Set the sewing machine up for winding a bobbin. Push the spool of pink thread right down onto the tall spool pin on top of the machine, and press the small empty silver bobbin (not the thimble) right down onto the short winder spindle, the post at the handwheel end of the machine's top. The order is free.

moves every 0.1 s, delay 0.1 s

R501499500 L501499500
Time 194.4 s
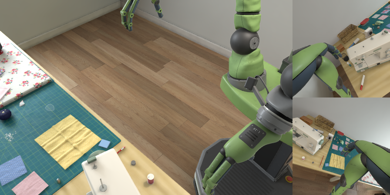C544 R497616464500600500418500443118t515472641i523610644m506610644e597568531 L545636326500600500582500557118t515527641i523390644m506390644e659570364

hold
Re497502504
R502499501e495503508
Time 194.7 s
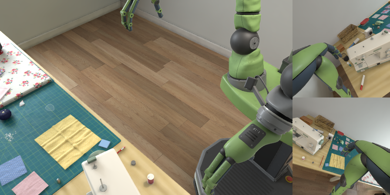C544 R497616464500600500418500443118t515472641i523610644m506610644e597568531 L544636326500600500582500557118t515527641i523390644m506390644e658570364

Re494504510
hold
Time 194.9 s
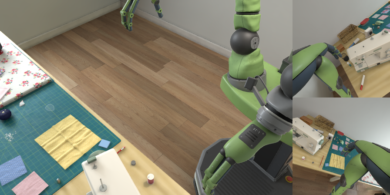C544 R497616464500600500418500443118t515472641i523610644m506610644e596569533 L545636326500600500582500557118t515527641i523390644m506390644e658570364

Re494504508
Re493504508
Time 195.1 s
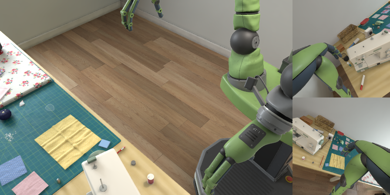C544 R497616464500600500418500443118t515472641i523610644m506610644e595569534 L545636326500600500582500557118t515527641i523390644m506390644e658570364

R501499500e492505510
Re493505509 L501499501
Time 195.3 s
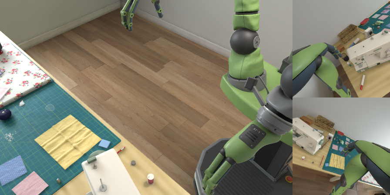C544 R497616464500600500418500443118t515472641i523610644m506610644e594570535 L545636326500600500582500557118t515527641i523390644m506390644e658570364

hold
Re493505508
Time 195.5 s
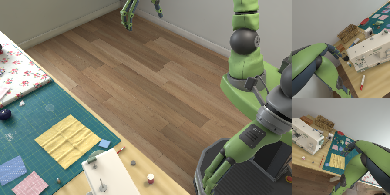C544 R497616464500600500418500443118t515472641i523610644m506610644e593571537 L545636326500600500582500557118t515527641i523390644m506390644e658570364

Re492505509
hold
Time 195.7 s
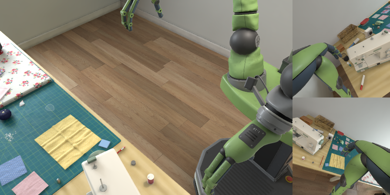C544 R497616464500600500418500443118t515472641i523610644m506610644e592572538 L545636326500600500582500557118t515527641i523390644m506390644e658571364

Re492505509
Re491506509
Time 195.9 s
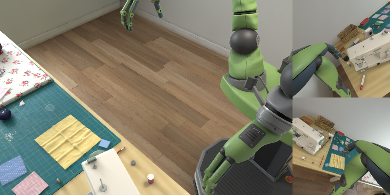C544 R497616464500600500418500443118t515472641i523610644m506610644e591572539 L544636326500600500582500557118t515527641i523390644m506390644e658570364

Re490507510
R501500500t500503501i500497500m500497500e491506508
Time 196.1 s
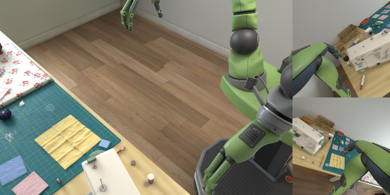C544 R497616464500600500418500443118t515472641i523610644m506610644e589573541 L544636326500600500582500557118t515527641i523390644m506390644e658570364

R500503497t500508502i500492500m500492500e493503504
R499508494t500511502i500488500m500488500
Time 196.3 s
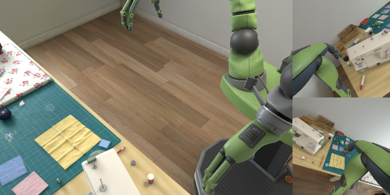C544 R497616464500600500418500443116t515476642i523607644m506607644e588574543 L544636326500600500582500557118t515527641i523390644m506390644e658571364

R496517487t500510503i500488500m500488500
R494527480t500510501i500488500m500488500
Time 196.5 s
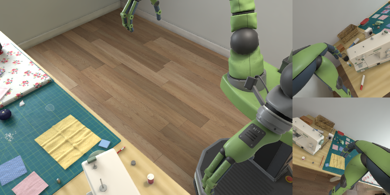C544 R496618463500600500418500443101t515483643i523598644m506599644e587574542 L544636326500600500582500557118t515527641i523390644m506390644e658570364

R491537472t500510500i500488500m500488500
R489545466t500507499i500488500m500488500
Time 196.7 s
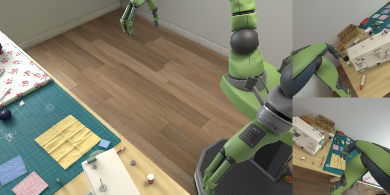C544 R495624458500600500418500443087t515489644i523591644m506592644e585573538 L544636326500600500582500557118t515527641i523390644m506390644e658570364

R488550462t500505500i500488500m500488500
R488552461t500505501i500488500m500488500
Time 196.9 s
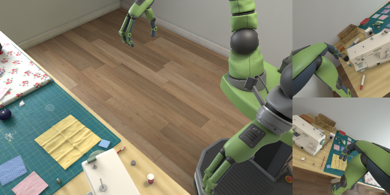C544 R492633452501600500418501443078t515491645i523584644m506584644e583571532 L544636326500600500582500557118t515527641i523390644m506390644e658570364

R490553461498499502500i500489500m500488500
R492554462497498504500t500508499i500495500m500495500
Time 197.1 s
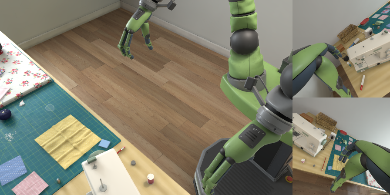C544 R490642445500600500418500443067t515494645i523576644m506577644e580569524 L544636326500600500582500557118t515527641i523390644m506390644e658570364

R495554462495497506500t500506500i500496500m500496500
R497555462494497507500t500509501
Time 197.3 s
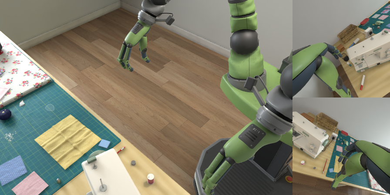C544 R489651438497600498419497442061t515498645i523574644m506574644e577568518 L544636326500600500582500557118t515527641i523390644m506390644e658570364

R500555462494496507500t500511501
R502555462494496507500t500507501i500495499m500497499e488499447
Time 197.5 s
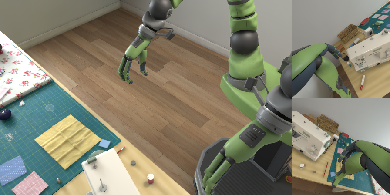C544 R488661432493600494420491440053t515504646i523572644m506573644e574568511 L545636326500600500582500557118t515527641i523390644m506390644e659570364

R505556462494496507500t500501500i500500499m500499500
R507556462493496507500t500502501i500499500
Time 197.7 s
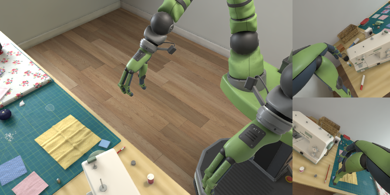C544 R488670425490599491422487439048t515507646i523570643m506571643e573568501 L544636326500600500582500557118t515527641i523390644m506390644e659570364

R510555463493496507500t500502500i500503500m500501500
R511554465493496508500i500501501m500501500
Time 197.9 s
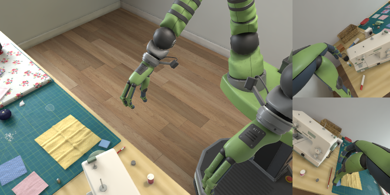C544 R489680418487598487424481438048t515508646i523571643m506572644e572569487 L545636326500600500582500557118t515527641i523390644m506390644e659570364

R513554465494496508500
R514554465494496508500
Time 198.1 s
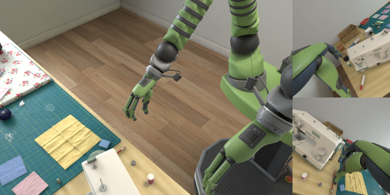C544 R491689412483597483427476437048t516509646i523572644m506572643e573571472 L545636326500600500582500557118t515527641i523390644m506390644e659570364

R515556465494496507500
R514557467494496507500e496543420
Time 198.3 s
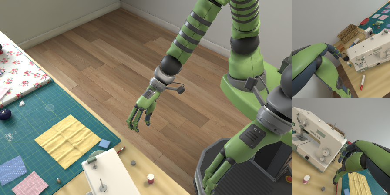C544 R493698405479596479429471436047t516510646i523572644m506572643e573577458 L545636326500600500582500557118t515527641i523390644m506390644e659570364

R514558468493496507500
R514558469493496507500
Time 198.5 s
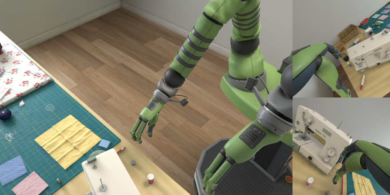C544 R495708400476594476432466435047t516510646i523572644m506572643e572585445 L545636326500600500582500557118t515527641i523390644m506390644e659570364

R513559472493496507500t499499500
R512559476494497507500e493562443
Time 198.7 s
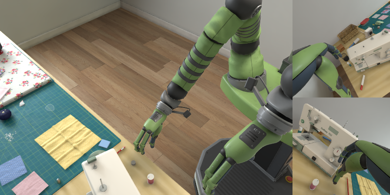C544 R497718394473592471435460435048t515510646i523572644m506572643e570594434 L545636326500600500582500557118t515527641i523390644m506390644e659570364

R509555482496498505500e493558454
R506548489e493549465
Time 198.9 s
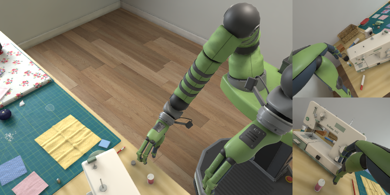C544 R499728390470590469438456435048t515509646i523572644m506572643e569604425 L545636326500600500582500557118t515527641i523390644m506390644e659570364

R503535495e492535479
R501524499e493524487
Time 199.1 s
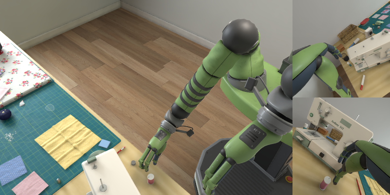C544 R499735389469590468438456435048t515509646i523572644m506572643e568611421 L545636326500600500582500557118t515527641i523390644m506390644e659570364

R501513500
R501505501
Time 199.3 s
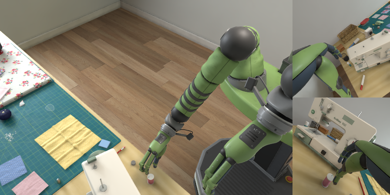C544 R499738389469590468438455435048t515509646i523572644m506572643e567614419 L545636326500600500582500557118t515527641i523390644m506390644e659570364

hold
hold
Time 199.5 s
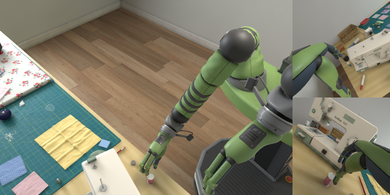C544 R499739389469590468438455435048t515509646i523572644m506572643e567614419 L545636326500600500582500557118t515527641i523390644m506390644e659570364

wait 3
R500498502
hold
hold
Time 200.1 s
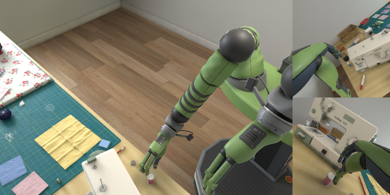C544 R499738389469590468438455435048t515509646i523572644m506572643e567614419 L545636326500600500582500557118t515527641i523390644m506390644e659570364

hold
R501502500t500503500i500497500m500498500
R502507498t500502500i500498499m500499500
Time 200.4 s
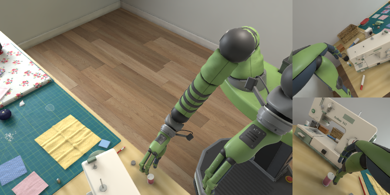C544 R499738389469590468438455435048t515509646i523572644m506572643e567614419 L545636326500600500582500557118t515527641i523390644m506390644e659570364

R502515497t500505501i500496499m500498500
R502522497t500503500i500498500m500497500
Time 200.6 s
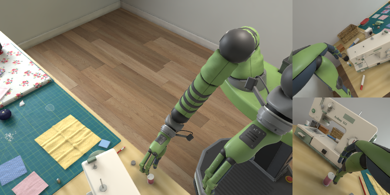C544 R499740388469590468438455435045t515511646i523570644m506571643e567616419 L545636326500600500582500557118t515527641i523390644m506390644e659570364

R502527498t500503500i500498500m500499500
R502528499t500501499m500499500
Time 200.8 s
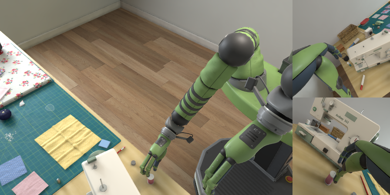C544 R500744388469590468438456435041t515513647i523568644m506570643e566620417 L545636326500600500582500557118t515527641i523390644m506390644e659570364

R501524500t500502500i500498500m500499500e496525491
R500518501t500499500i500500501
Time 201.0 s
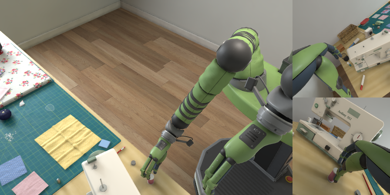C544 R500749387469590468438455435039t515515646i523568643m506569643e565624415 L545636326500600500582500557118t515527641i523390644m506390644e659570364

R500512501i500501500
R501507500i500501500
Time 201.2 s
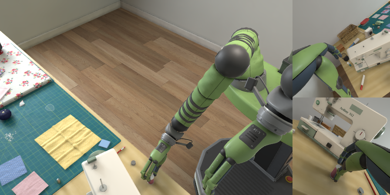C544 R500752388469590468438456435038t515515646i523567644m506568643e564627414 L545636326500600500582500557118t515527641i523390644m506390644e659571364

hold
R501501500
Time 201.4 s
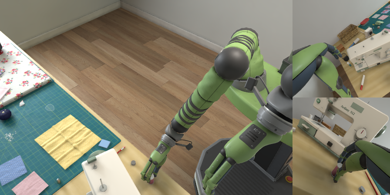C544 R500753387469590468438455435040t515513646i523568644m506568643e564628414 L545636326500600500582500557118t515527641i523390644m506390644e659571364

R500500501
Rt500503500i500497500m500498500
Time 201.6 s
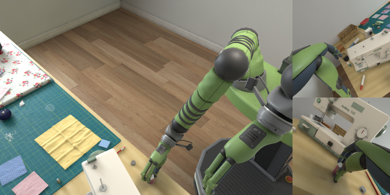C544 R500753387469590468438455435040t515513646i523568644m506568643e564628414 L545636326500600500582500557118t515527641i523390644m506390644e659571364

Rt500505500i500495500m500495500
Rt500505500
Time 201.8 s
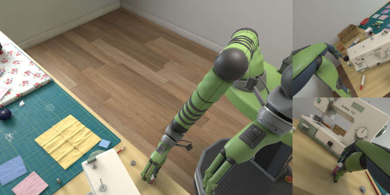C544 R500753387469590468438455435035t515516646i523566644m506566643e564628414 L545636326500600500582500557118t515527641i523390644m506390644e659571364

R501500501t500505500i500495500m500495500
Rt500505500i500495500m500495500
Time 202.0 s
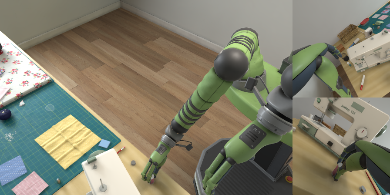C544 R500754387469590468438455435030t515519647i523563644m506564644e564628414 L545636326500600500582500557118t515527641i523390644m506390644e659571364

Rt500499500i500499500
Rt500502500i500499499m500500499
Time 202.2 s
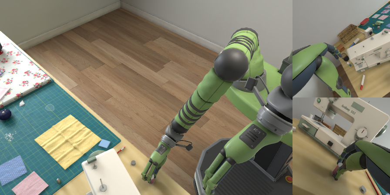C544 R500754387469589468438455435027t515520647i523562644m506562644e564628414 L545636326500600500582500557118t515527641i523390644m506390644e659571364

Rt500506500i499497498m500499499
Rt500509500i499495498
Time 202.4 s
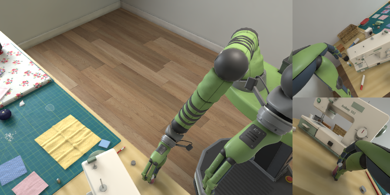C544 R500754387469590468438455435027t515521647i523562643m506563644e564628414 L545636326500600500582500557118t515527641i523390644m506390644e659571364

R500499501i499495499m500498499
Rm500497499
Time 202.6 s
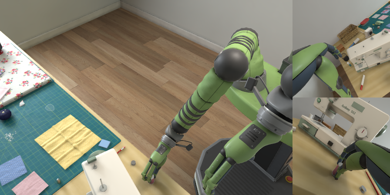C544 R500754387469590468438455435026t515522647i523562644m506563644e564628414 L545636326500600500582500557118t515527641i523390644m506390644e659571364

Ri499494499m500496499
hold
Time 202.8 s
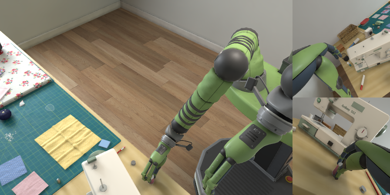C544 R500754387469590468438455435026t515522647i523562644m506563644e564628414 L545636326500600500582500557118t515527641i523390644m506390644e659571364

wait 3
R501494501
R500487501
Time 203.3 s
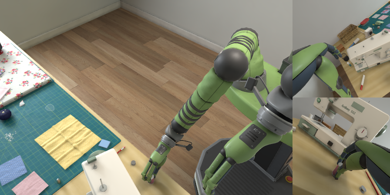C544 R500754387469590468438455435026t515522647i523562644m506563644e564628414 L545636326500600500582500557118t515527641i523390644m506390644e659571364

R500475500
R499463499e509468510
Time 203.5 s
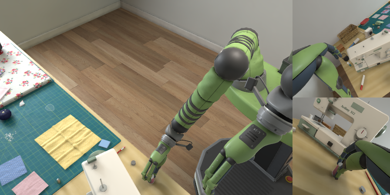C544 R500752388469590468438456435026t515522647i523562644m506563644e565625415 L545636326500600500582500557118t515527641i523390644m506390644e659571364

R498450498e513457516
R496440496e515449522
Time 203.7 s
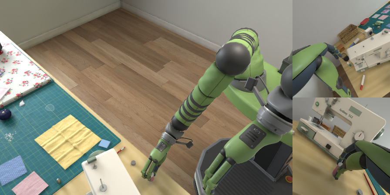C544 R500745387469589468438455435026t515522647i523562644m506563644e567618417 L545636326500600500582500557118t515527641i523390644m506390644e659570364

R495434494e516445528
R494432494e516445533
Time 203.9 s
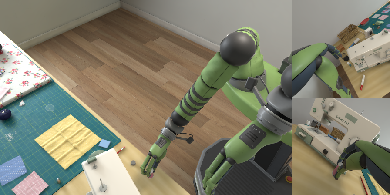C544 R499735386469589468438455435026t515522647i523562644m506563644e570609422 L545636326500600500582500557118t515527641i523390644m506390644e659570364

R494431493500499500500e517447536
R494431493
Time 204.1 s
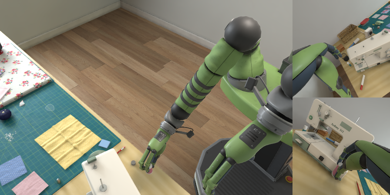C544 R498724385469589468438455435026t515522647i523562644m506563644e573600428 L545636326500600500582500557118t515527641i523390644m506390644e659570364

R493430492499499501500
R493431492
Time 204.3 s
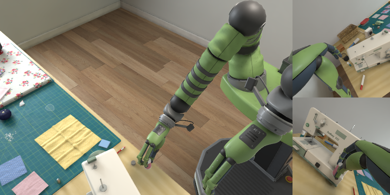C544 R497712383469589467439455435026t515522647i523562644m506563644e575591435 L545636326500600500582500557118t515527641i523390644m506390644e659570364

R492431492
R492432490e513467542
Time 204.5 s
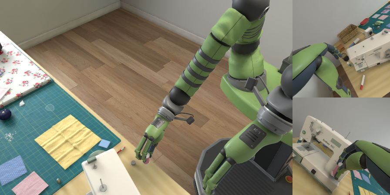C544 R495700382469589467439454435026t515522647i523562644m506563644e577584442 L545636326500600500582500557118t515527641i523390644m506390644e659570364

R489432487e510473538
R485435483e505480533
